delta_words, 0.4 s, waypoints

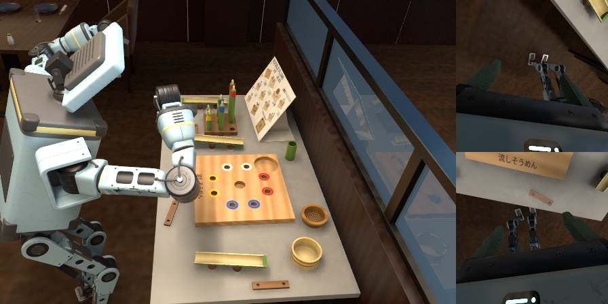R -162 874 1069, 0 100 0, 49 0 -87, 110. L -496 912 1653, 14 96 -24, 44 -27 -86, 110. Base. Camera 1193, 3 64 77, 100 -5 0

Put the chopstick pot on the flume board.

R down 1 L right 68 up 7 near 23 tipaway 5 cw 11 tipleft 2 B500500500
